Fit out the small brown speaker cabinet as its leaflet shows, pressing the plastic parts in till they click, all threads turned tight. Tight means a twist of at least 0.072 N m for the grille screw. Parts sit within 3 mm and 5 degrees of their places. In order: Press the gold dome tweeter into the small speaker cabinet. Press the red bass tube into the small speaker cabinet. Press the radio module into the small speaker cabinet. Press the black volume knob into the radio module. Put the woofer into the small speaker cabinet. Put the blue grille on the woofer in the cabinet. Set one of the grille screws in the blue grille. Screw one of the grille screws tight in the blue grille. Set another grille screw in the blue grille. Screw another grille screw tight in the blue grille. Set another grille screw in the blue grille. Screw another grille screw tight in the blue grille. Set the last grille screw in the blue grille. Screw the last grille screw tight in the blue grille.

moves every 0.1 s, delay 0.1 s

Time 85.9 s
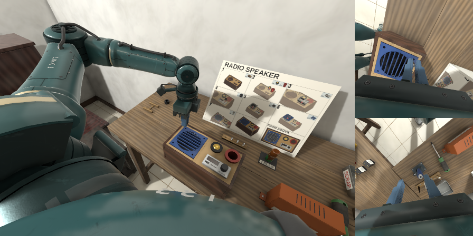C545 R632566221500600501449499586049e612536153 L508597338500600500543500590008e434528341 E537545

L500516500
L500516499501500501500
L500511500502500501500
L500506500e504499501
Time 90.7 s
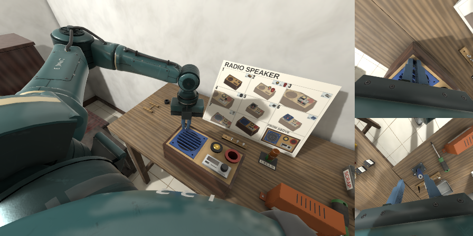C545 R632566221500600501449500586049e612536153 L509603339500600500597500477008e436530342 E537545

L501499499500511500505
L499499500500466500500
L497501501500443500500e497499499
L497500501500439500500
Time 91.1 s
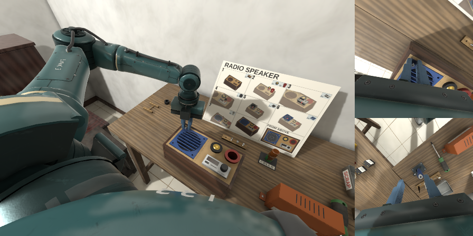C545 R632567221500600501449499586049e612536153 L509604339500600500598500480013e437530342 E537545

L497500500500439500500
L497500499500440500500e496498499
L497500499500439500500
L498500498500443500500
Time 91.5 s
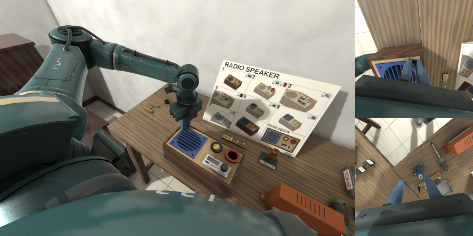C545 R632566221500600501449500586049e612536153 L508603339500600500577500564013e436529341 E537545

L499500498500464500500
L500500499500487500500
hold
hold
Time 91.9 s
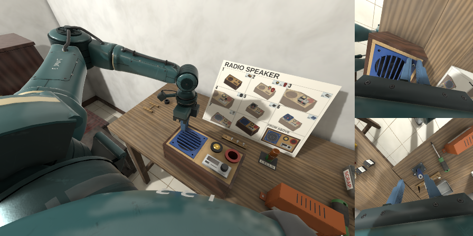C545 R632566221500600501449499586049e612536153 L507603338500600501543500590013e435530341 E537545

L501500501500525500487
L501501502500549500500e500497500
L502501502500560500500
L502501502500561500500
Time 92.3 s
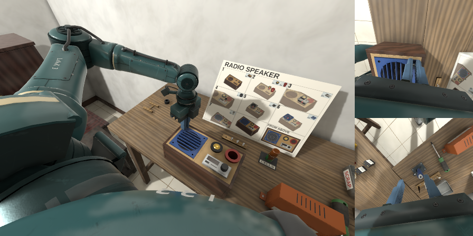C545 R632566221500600501449499586049e612536153 L508603339500600500578500562008e435529342 E537545

L503501501500561500500
L503500501500560500500e503498501
L503500500500561500500
L503500500500553500510
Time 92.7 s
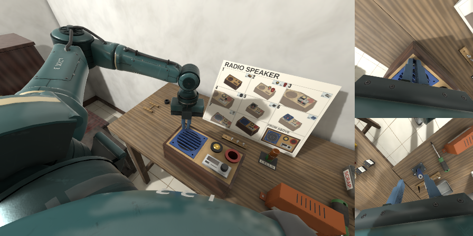C545 R632566221500600501449499586049e612536153 L509603339500600500598500478008e436530342 E537545

L501500500500511500505
L499500501500466500500e499499500
L498500500500444500500
L497500500500440500500e498499499
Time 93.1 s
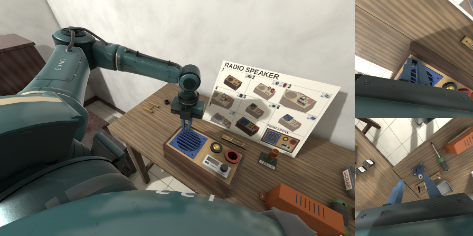C545 R632567221500600501449499586049e611537153 L509604339500600500598500480013e437531342 E537545

L497501499500439500500
L497500499500439500500e498500499
L497500499500439500500
L498500499500447500487
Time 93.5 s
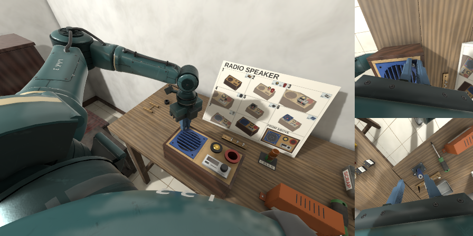C545 R632567221500600501449499586049e612536153 L508604339500600500577500564013e436530342 E537545

L500500499500489500500e501499500
L501500501500534500500
L503500502500556500500
L503500501500560500500e504498501
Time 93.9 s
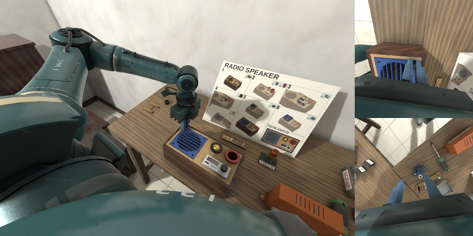C545 R632567221500600501449499586049e611536153 L508604339500600500579500562008e435530341 E537545

L503500500500561500500
L503500500500561500500
L503500499500561499500e502500500
L503500499500553499510
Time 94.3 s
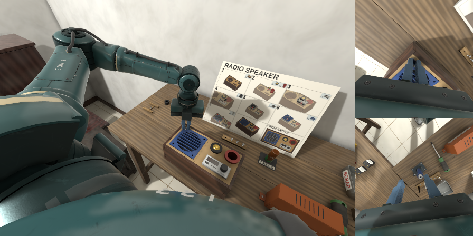C545 R632567221500600501449500586049e611536153 L509604339500600500598500478008e437531342 E537545

L501500499500512500505
L499500500500466500500
L497500501500443500500e497498499
L497500501500439500500
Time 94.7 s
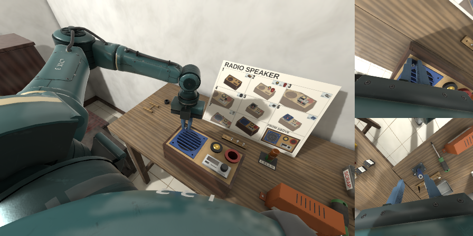C545 R632566221500600501449499586049e612536153 L509603339500600500598500480013e437530342 E537545

L498499500500439500500
L497500499500439500500e497500499
L497500499500440500500
L498500499500447500487
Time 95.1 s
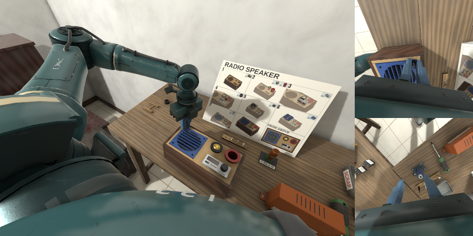C545 R632566221500600501449500586049e612536153 L508603339500600500577500564013e436530341 E537545

L500500499500489500500
L501500500500534500500e501497500
L502500502500556500500
L503500501500560500500
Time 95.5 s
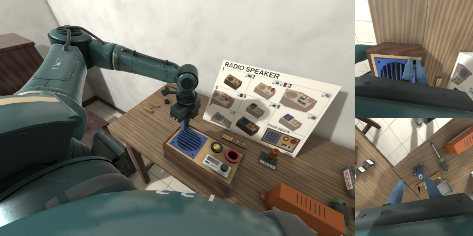C545 R632566221500600501449500586049e612536153 L508603339500600500579500562008e435529341 E537545

L503500501500561500500e503500501
L503500500500562500500
L503500499500561500500
L503500499500552500510e503499501
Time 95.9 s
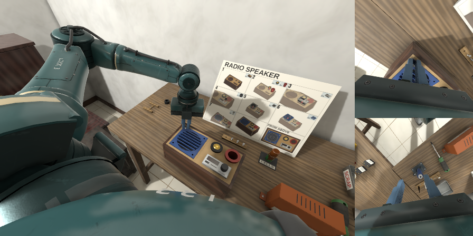C545 R632566221500600501449499586049e612536153 L509603339500600500597500477008e437529342 E537545

L501500499500511500505
L499500500500466500500
L497500501500444500500e497499499
L497500501500440500500
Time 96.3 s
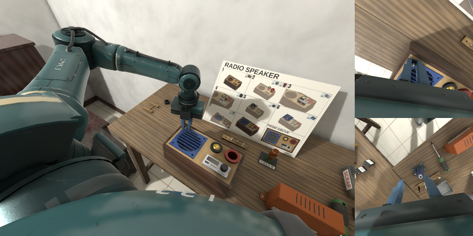C545 R632567221500600501449499586049e612536153 L509604339500600500598500480013e437530342 E537545

L497500500500439500500
L497500499500439500500e497499499
L498500499500439500500
L498500498500443500500
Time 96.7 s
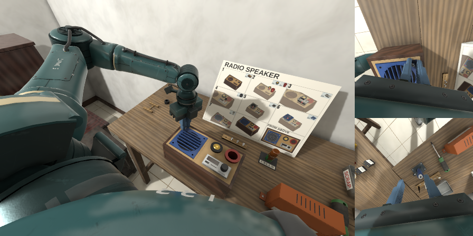C545 R632566221500600501449500586049e612536153 L508603339500600500577500564013e436529341 E537545

L499500498500464500500
hold
L500500500500498500500
hold
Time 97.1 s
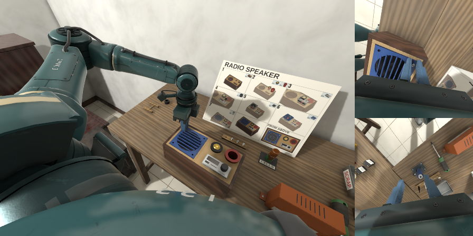C545 R632566221500600501449499586049e612536153 L508603338500600501543499590013e435530341 E537545

L500500500500504500487
L501500501500525500500e500496500
L501500502500547500500
L502500502500558500500
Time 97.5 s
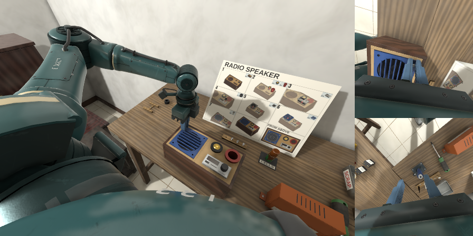C545 R632566221500600501449500586049e612536153 L508603339500600500563500577008e435529341 E537545

L503500502500561500500
L503500501500561500500e504498501
L503500500500561500500
L503500500501560500500
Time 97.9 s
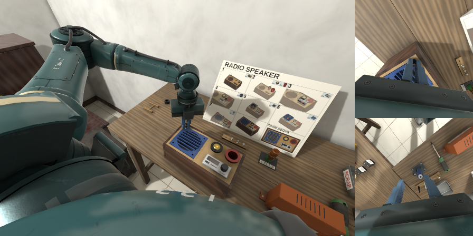C545 R632566221500600501449499586049e612536153 L509603339500600500600500500008e436530342 E537545

L503500499501553500510e504500501
L501500500500511500505
L499500501500466500500
L497500501500444500500e497499499
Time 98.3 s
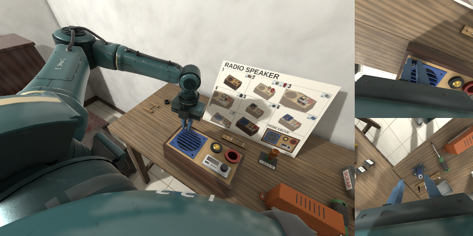C545 R632567221500600501449499586049e611536153 L509604339500600500592500460013e437530342 E537545

L497500500500440500500
L497500499500439500500
L497500499500439500500e496498499
L498500499500439500500
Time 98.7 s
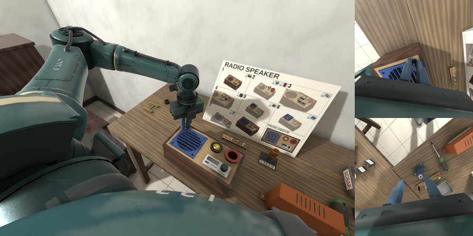C545 R632566221500600501449499586049e612536153 L508603339500600500589500545013e436530342 E537545

L499500498500447500487
L499500499500489500500
L501500501500534500500e499498500
L502500502500556500500
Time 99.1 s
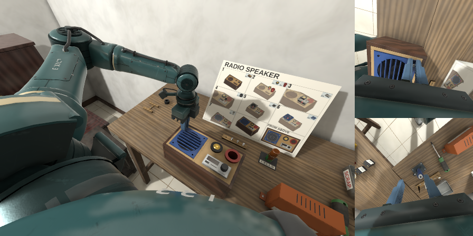C545 R632566221500600501449499586049e612536153 L508603339500600500564500577008e435530341 E537545

L502500501500560500500
L503500501500561500500e503499501
L503500500500561500500
L503500500500561500500
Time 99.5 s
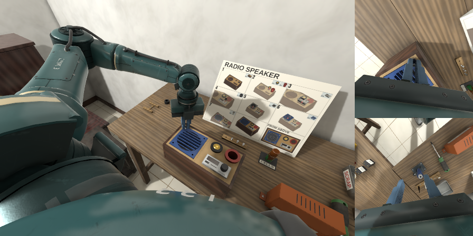C545 R632566221500600501449499586049e612536153 L509604339500600500600500500008e436530342 E537545

L502500499500553500510e503498500
L501500500500511500505
L499500501500466500500
L498500501500444500500
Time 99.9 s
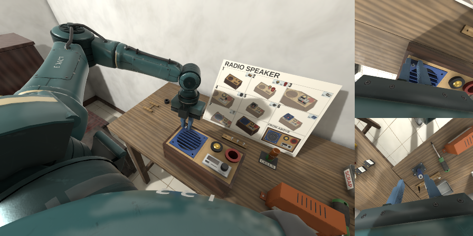C545 R632566221500600501449499586049e612536153 L509602339500600500591500460013e437528342 E537545

L497500500500439500500e497501500
L497500500500439500500
L497500499500439500500e498498499
L498501498500439500500
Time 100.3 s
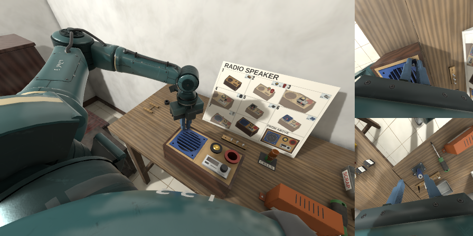C545 R632567221500600501449499586049e612536153 L508604339500600500589500545013e436531342 E537545

L499499498500447500487
L499500500500488500500
L500500501500533500500e501498500
L502500502500556500500
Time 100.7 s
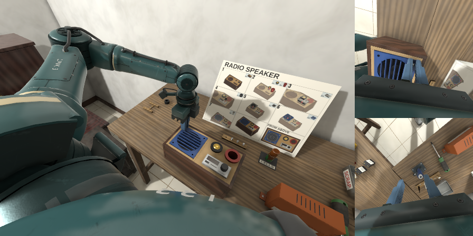C545 R632566221500600501449499586049e612536153 L508603339500600500563500577008e435530341 E537545

L502500502500561500500
L503500501500561500500e503499501
L503500501501561500500
L503500500501561500500
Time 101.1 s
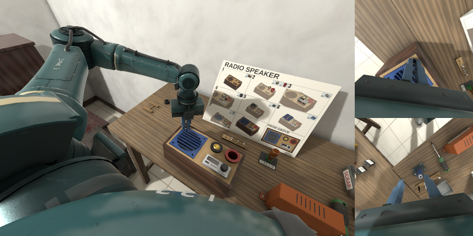C545 R632566221500600501449499586049e612536153 L509603339500600500600500500008e436530342 E537545

L502500500500553500510e504500501
L501500500500512500505
L499501500500466500500
L498501500500444500500e497499499
